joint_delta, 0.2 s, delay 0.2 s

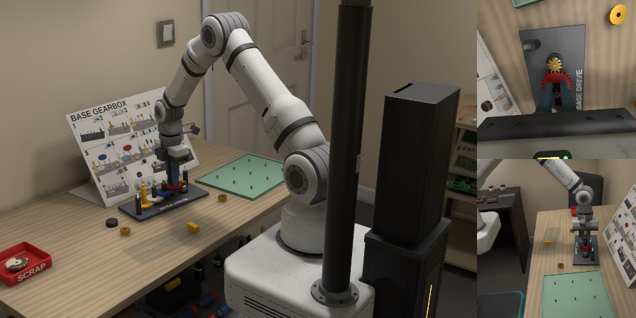R joints 14 46 92 0 42 85, 633 -142 825, 0 0 -100, -99 15 0, 13. Torso joints 480. Base. Camera -466 941 1511, 57 -73 -37, -79 -61 0

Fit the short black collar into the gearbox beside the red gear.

R500503499499498501515 B500500500
